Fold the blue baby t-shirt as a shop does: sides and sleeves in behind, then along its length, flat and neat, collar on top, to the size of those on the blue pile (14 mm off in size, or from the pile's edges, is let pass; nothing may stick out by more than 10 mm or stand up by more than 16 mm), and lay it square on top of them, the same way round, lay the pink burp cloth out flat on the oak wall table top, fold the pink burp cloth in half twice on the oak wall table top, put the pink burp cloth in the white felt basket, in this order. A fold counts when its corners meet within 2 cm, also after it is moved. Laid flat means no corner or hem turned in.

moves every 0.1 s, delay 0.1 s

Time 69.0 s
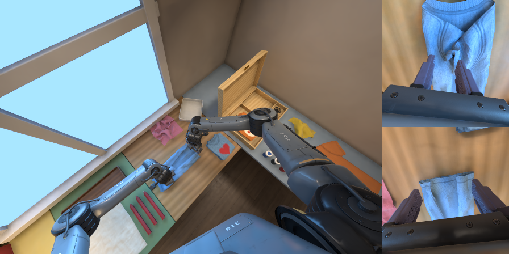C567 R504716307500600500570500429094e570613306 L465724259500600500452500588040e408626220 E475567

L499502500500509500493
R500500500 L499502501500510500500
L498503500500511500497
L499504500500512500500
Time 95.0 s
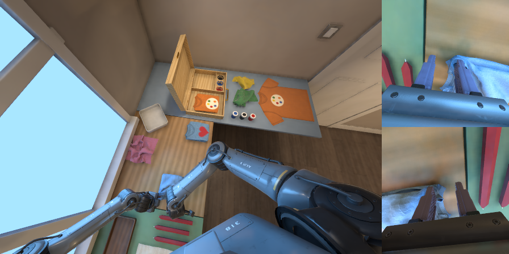C567 R477732216487599495484493402038e531632273 L448732220511599491517507598038e390618193 E475567

R500494501 L500494501
R500489501500500500506 L500489501500500500506
R501484501 L500484501
R501482501500500500504 L500482502500500500505
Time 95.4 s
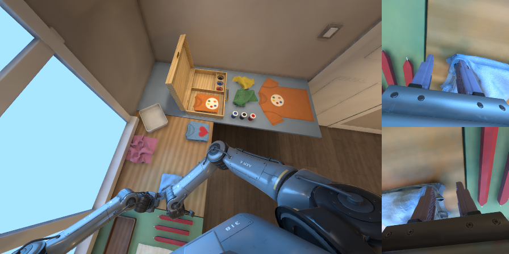C567 R477730216487599495484493402044e531632274 L448730220510599491517507598044e389617193 E475567

R501481503 L500481503
R501481504500500500509e499494508 L500481503500500500508
R502483505 L500483505
R502485507501500500509 L500486508501500500510
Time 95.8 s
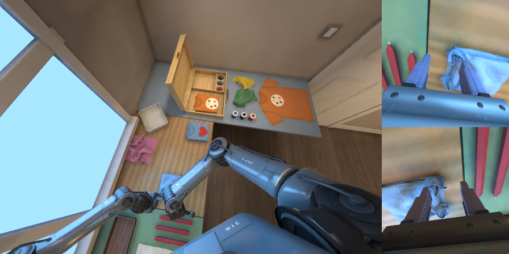C567 R477721217487599495484493401057e532630277 L448721221511599492517507598057e387613192 E475567

R503487511502500499500 L501487512
R504488514502500499509 L501487515502500500508
R505488519502500499500 L502488519
R506490522502500499508 L502489522502500500509
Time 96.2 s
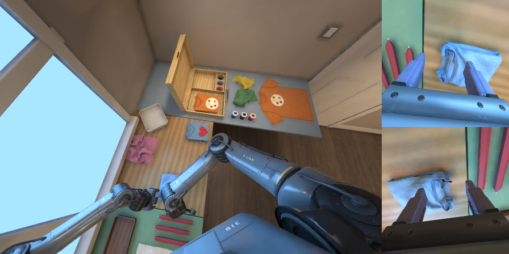C567 R478715222487599497484495401075e533628281 L449715226511599494517504599075e386611194 E475567

R506491524502500499500 L502491525
R506493524502500499506 L502493525501500500506
R507496524 L502495525502499500500
R506497522501500499505e508490514 L503497523502500500504
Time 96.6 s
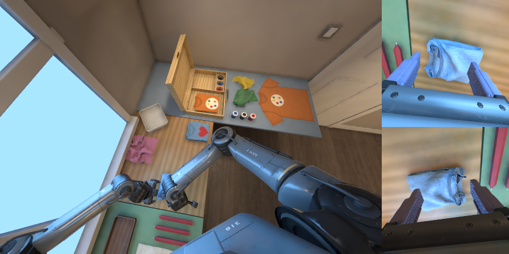C567 R481711232489599500484498401089e536624287 L449711237511599496516502599090e387611200 E475567

R505498519 L502498520
R504499516501500500500 L501499517501500500500
R503500509 L501500510
hold
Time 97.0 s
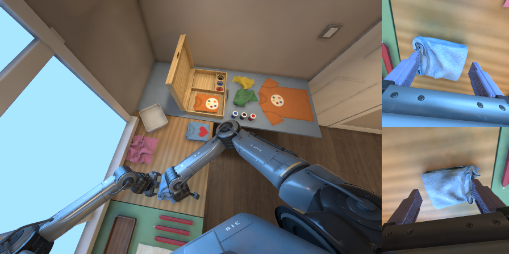C567 R483710241490599501484500401094e540621292 L450710246511599498516500599094e389612205 E475567

hold
hold
hold
R501501503 L505502494500500501493
